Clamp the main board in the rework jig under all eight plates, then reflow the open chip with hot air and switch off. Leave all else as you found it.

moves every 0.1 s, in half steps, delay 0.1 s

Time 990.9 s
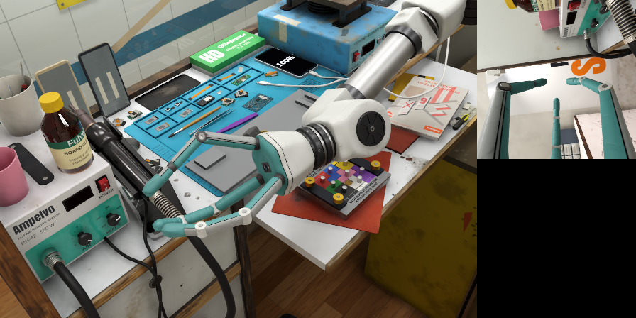C541 R466596342412497453526580446048t500470699i526515700m474515700e590574438

R397518551535586497500
R402524562546594482500e396380336
R424530559551592468500e410388326
R452532546551584458500e421434348
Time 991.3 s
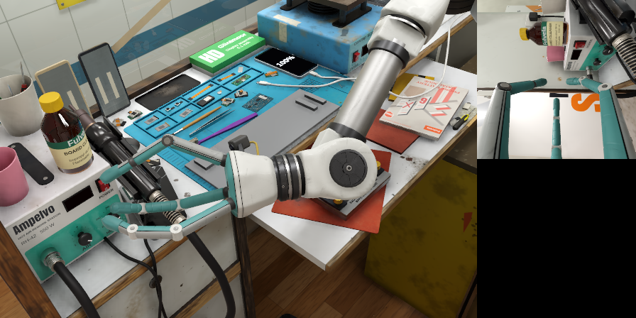C541 R449599352400500493503588453048t500470699i527515700m474515700e573560419

R478528528539562462500e441480397
R492520513521538475500
hold
hold
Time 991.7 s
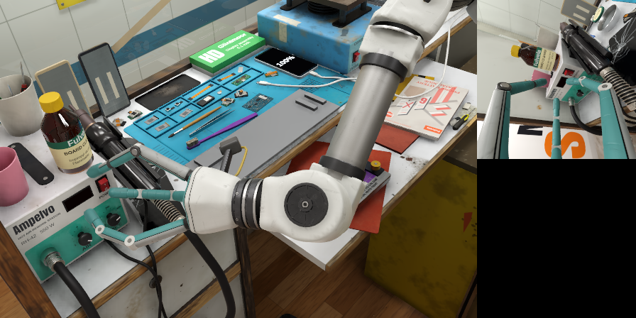C541 R443605361406515531507596474048t500470699i527515700m474515700e563551399

hold
hold
R490494507
R482492516
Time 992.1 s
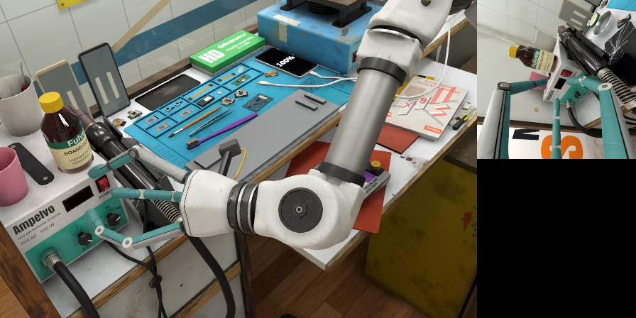C541 R443606362408517535508596475048t500470699i527515700m474515700e562551398

R480492519
R483492514
R490490510
R491488509
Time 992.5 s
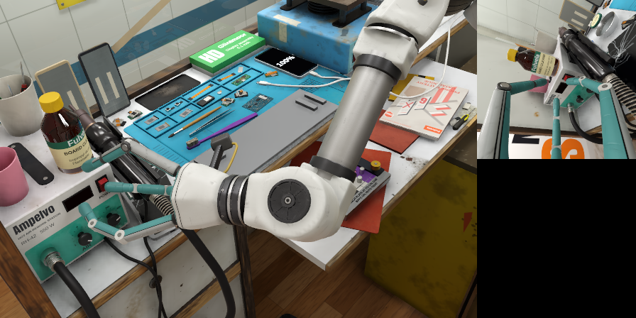C541 R440605364408517535508596475048t500470699i526516700m474515700e563552399

R491486509
R490486507i502496501
Ri503494501
hold
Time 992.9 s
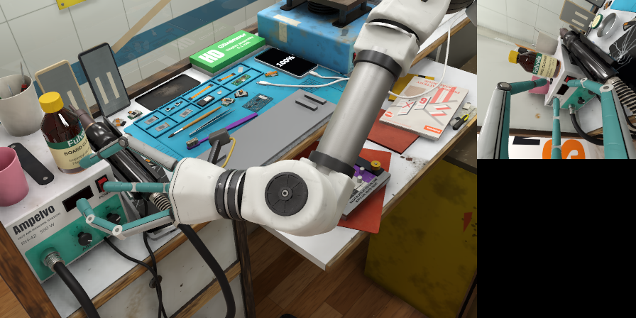C541 R440604365408518535509596474048t500470699i524519699m474515700e563551399

Ri505497501
R497498502i505499501
Ri506500501
Ri506501502
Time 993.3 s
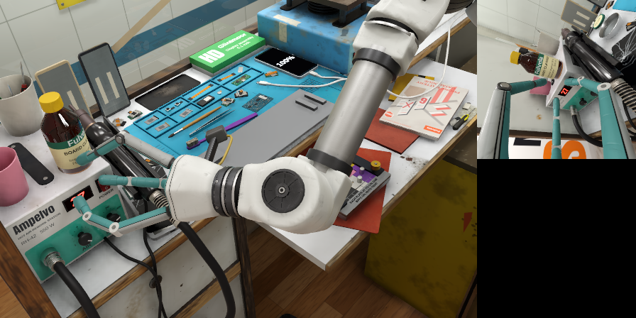C541 R439603365408517535508596475046t500470699i524512699m474515700e563551399

R508502497503502500500i506503502
R526506491505504504500
R544512486514512510500i507505502e481518484
R556516485524522517500i505505501e463548475
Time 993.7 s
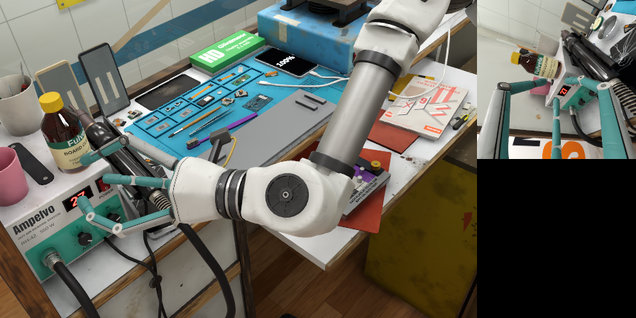C541 R441603365408516537507597476049t500470699i528513700m474515700e563551399

R562520490533532523500i498501499e448582471
R567524504541540527500i496500499e441618476
R562530515544542530500i496499499e442640477
R552538522544542530500e450648474
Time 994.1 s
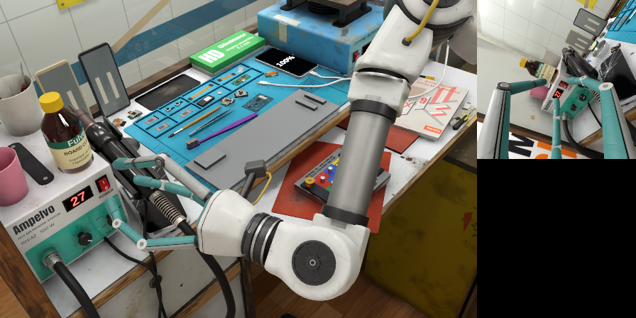C541 R451606366416496553492600495049t500470699i528516700m474515700e556562395

R538542522537536528500e460628467
R519542516528528522500e472604471
R503538508519518516500e490632500
R495538511514512510500e509666526
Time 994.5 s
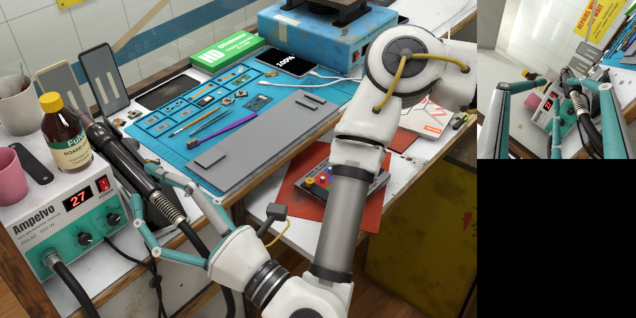C541 R458611370429473565479596518048t500470699i527515700m474515700e549583391

R493542517509508506500e519656533
R492540520e521614522
R492530516e515570511
R493520510e512544506
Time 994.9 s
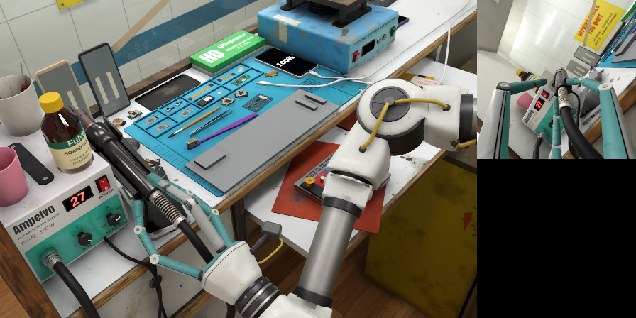C541 R457618373434467567477595523048t500470699i527515700m474515700e551606394

R496512505500500500500
hold
hold
hold
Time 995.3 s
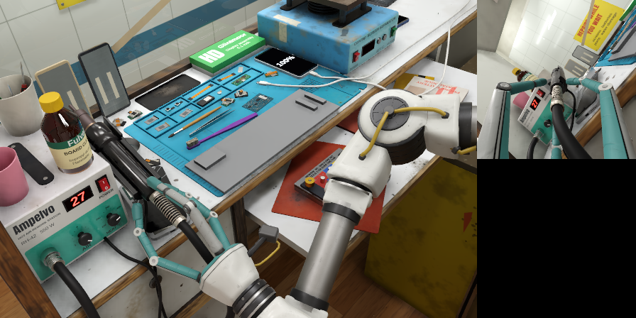C541 R456620374434467567477594523048t500470699i527515700m474515700e552612395

hold
Rt500502500i498499500m502499500
Rt500505500i496498500m505497500
Rt500505500i496498500
Rt500505500i496497500m505497500
Rt500505500i496497500m505497500
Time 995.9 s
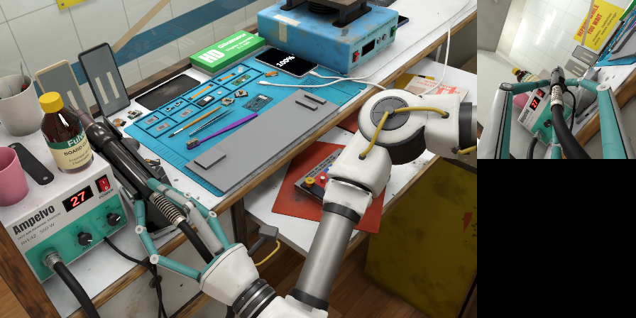C541 R456620374434467567477595523038t500475699i523513699m478512700e552612395

Rt500505500i496498500m505497500
Rt500505500i496498500m505497500
Rt500505500i496498500m501500500
Rt500503499i496498499m504498498
Rt500511496i485491494m516490494
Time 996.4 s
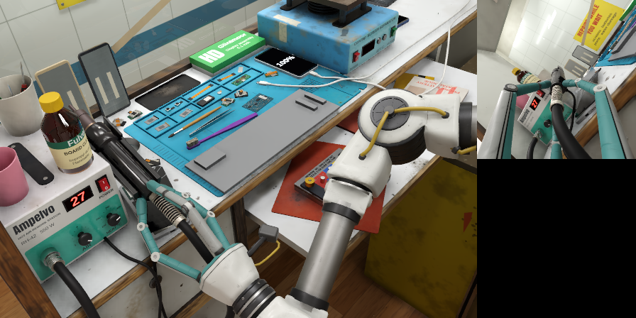C541 R456620374434467567477595523026t500482699i518510699m484509699e552611395

Rt500517493i477487490m524486490
Ri478488491
hold
Rt500516495
Rt500517494i477487491m524486490
Rt500516495i479488492m522487491
Rt500518494i476486490m525486489
Rt500521493i473485489m528484488
Rt500518494i476486490m525486489
R503488498t500522492i471484487m530483486
R510464497t500523492i470483487m531482486e507510517
R520432503499498498500t500521493i471484488m529483487e519514538
R531402520497496492500t500515495i478488491m522487491e534506564
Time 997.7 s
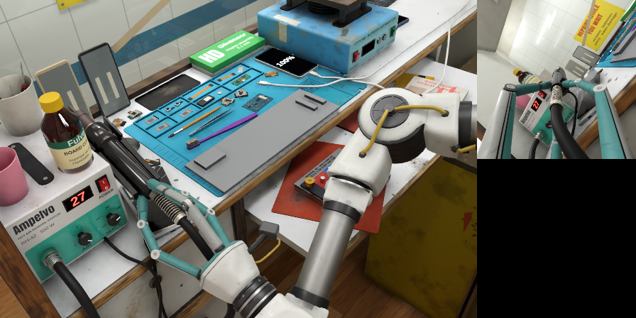C541 R456617374433468567478595523024t500483698i517510699m484510699e552611396

R539382538493490483500
R545370554485482469500t500517494i476486490m526485489
R549364566478472455500t500520493i472484488m529483487
R553354575472466444500t500522492i469482486m531482486
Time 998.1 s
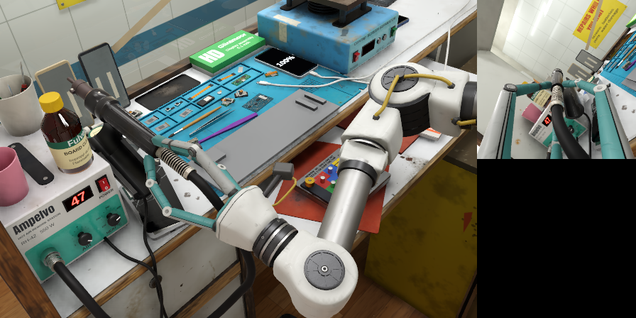C541 R462600381426482564489598515025t500483698i517510699m484510699e559608409

R555348581470462440500e616396629
R556346583470462438500
R555348581470460438500
R552350581469460436500
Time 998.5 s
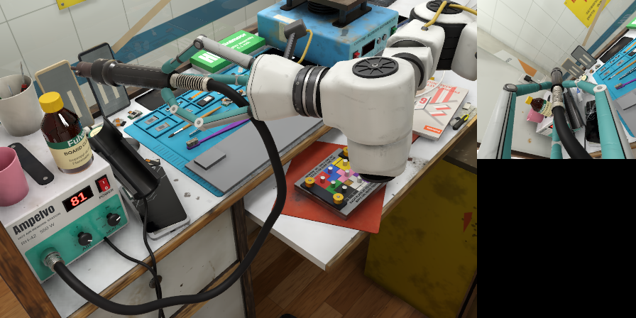C541 R469579394415520548523597499024t500483698i517511699m484510699e576591430

R551352582466460436500
R552354581466460436500
R559360576465464437500
R581378565462490446500t500520493i472479486m534483484
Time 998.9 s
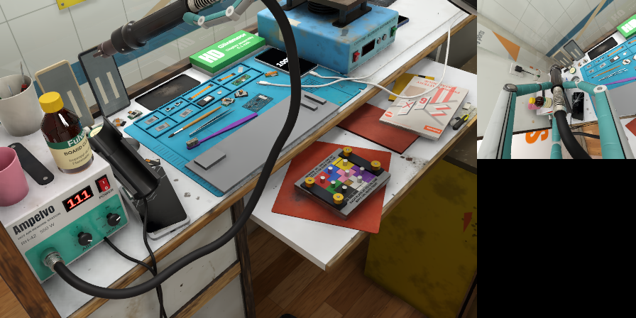C541 R478557408422558523558581491024t500484697i515512699m482509700e592571438

R604406549461524452500e535374463
R621460522464550457500
R629512499467562457500e588388479
R622564475467566457500t500518494i473477486m535485484e581420489
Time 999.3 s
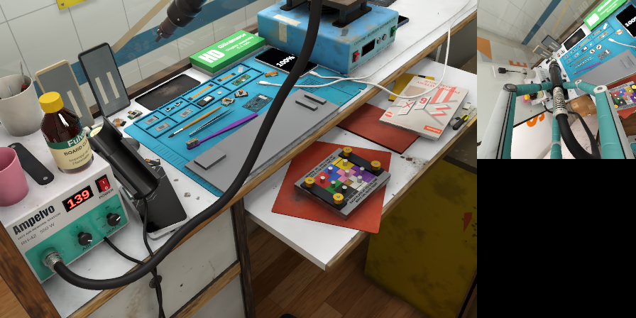C541 R496546415443581515574558466024t500485697i515513699m482509700e597551432

R614592463466568456500e573440492
R604608453466568456500e543466494
R593614451466568456500i473477486m536485483e526488501
R588610452467564457500e514506510
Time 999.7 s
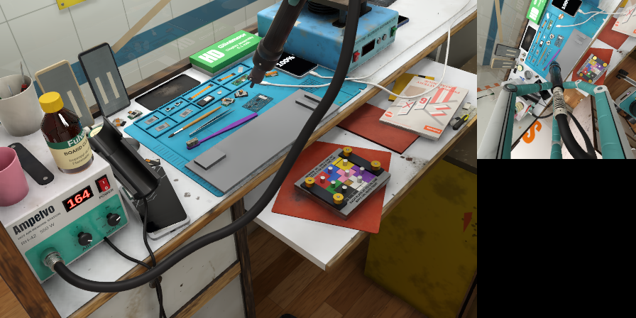C541 R516563410470594515564531430024t500484697i515512699m482510700e610539431

R584602452469560460500e512518516
R571590462474550467500e514522520
R558570468480538475500i473476486m537485483e514522520
R540540477487522485500e510516515
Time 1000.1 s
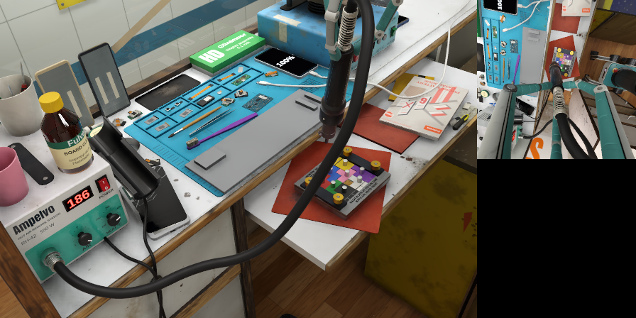C541 R531580402495600505541507409024t500484697i516512699m483510700e613540432

Re504510509
R505504494
hold
hold
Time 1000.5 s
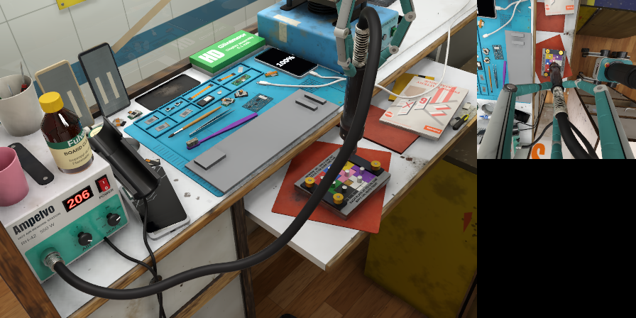C541 R535584400500600501534501406024t500484697i517511699m484510700e615541434

hold
R500496497t499518495i472478486m537485482
hold
hold
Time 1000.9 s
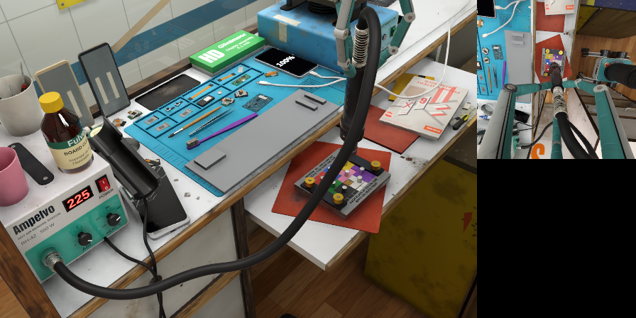C541 R535584400500600501534501406024t500483698i517510699m484510700e615541434

hold
hold
Rt499519494i471480486
R500496497497500500500
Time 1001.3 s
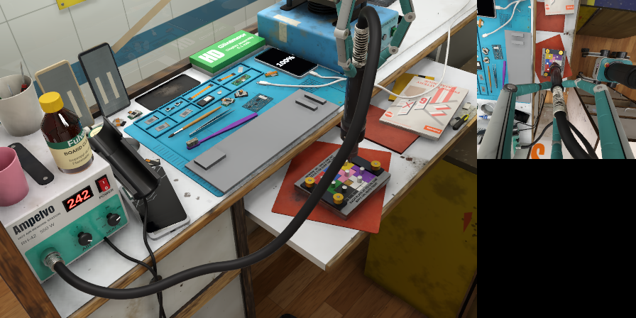C541 R535584400500600501534501406024t500483698i517510699m484510700e615541434

R504504502494500502500
R509518509488500504500
R515526514485500506500
R515528514486500505500
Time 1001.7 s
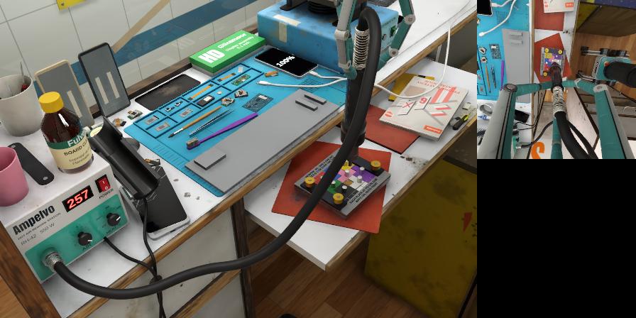C541 R536586400499600498534498406024t500483698i517510699m484510700e616543435

R511518509490500503500
R505508504
hold
R500498497t499519494i470481486m536484482
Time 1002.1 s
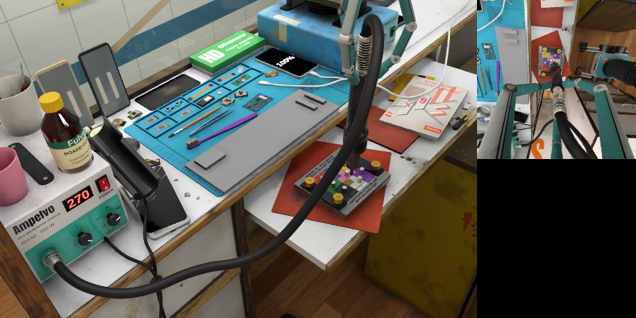C541 R537590402497600492534494406024t500483698i517510699m484510700e620547439

hold
hold
R495496493
R491496491
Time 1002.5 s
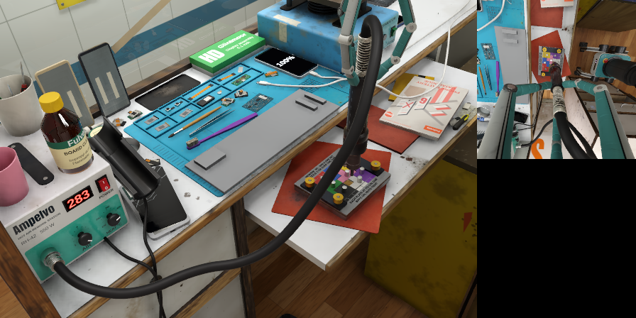C541 R537590402497600492534494406024t500483698i517510699m484510700e620548439

R491496491
hold
hold
hold
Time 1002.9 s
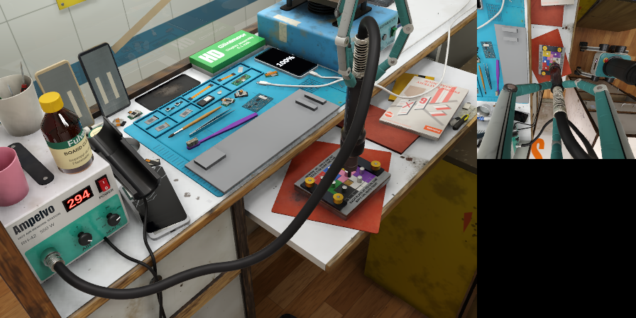C541 R536590401497600492534494406024t500483698i517510699m484510700e618548439

Rt499518495m537484481
R500496497498498501500
hold
hold
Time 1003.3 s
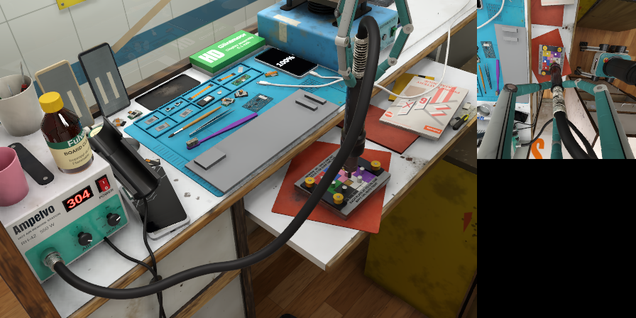C541 R536590401497600492534494406024t500483698i517510699m484510700e618548439

hold
hold
hold
hold
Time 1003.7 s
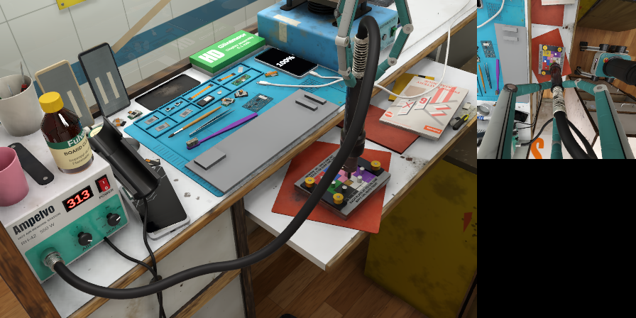C541 R536590401497600492534493406024t500483698i517510699m484510700e618548439

hold
hold
hold
hold
